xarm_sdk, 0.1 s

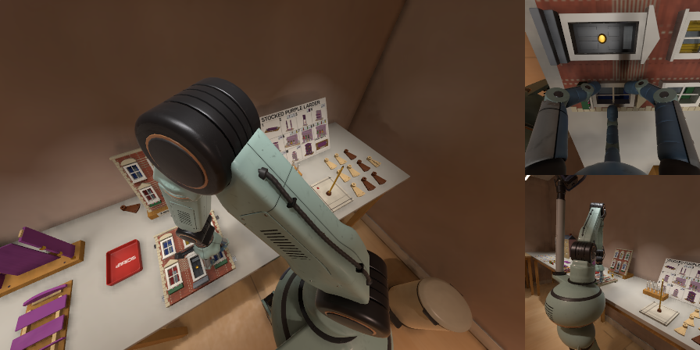R 292 239 41, 0 0 -100, 85 -52 0, 41, tips 0 -28 146, 24 14 146, -25 14 146. Base. Camera 34 172 745, 55 -31 -78, -49 -87 0
arm.set_servo_cartesian([291.6, 239.0, 41.1, -179.9, -0.2, 58.8])
arm.set_gripper_position(242)
arm.move_thumb(0.0, -28.1, 146.2)
arm.move_index(24.2, 14.1, 146.0)
arm.move_middle(-24.9, 14.3, 145.9)
base.move(0.0, 0.0, 0.0)

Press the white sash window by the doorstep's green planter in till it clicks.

arm.set_servo_cartesian([292.7, 239.0, 47.1, -179.9, -0.1, 58.8])
arm.set_gripper_position(237)
arm.move_thumb(0.0, -27.0, 146.4)
arm.move_index(23.1, 13.1, 146.1)
arm.move_middle(-23.3, 13.4, 146.4)
base.move(0.2, 0.0, 0.0)
